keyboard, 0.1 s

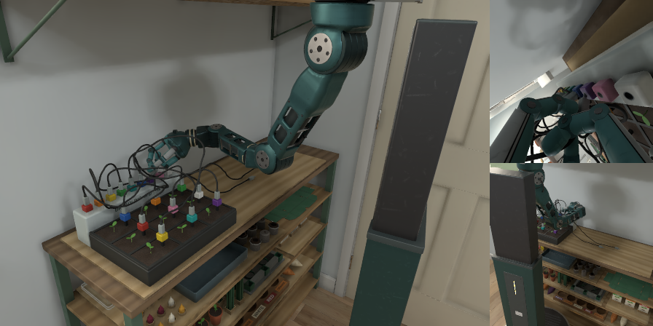R -290 471 1002, -67 51 -53, 74 47 -48, 10, tips 0 1 140, -18 -11 99, -16 9 152. Base. Camera 1476, 1 41 91, 100 -3 0

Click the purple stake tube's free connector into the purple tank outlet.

> z9 thumb 0 -2 2
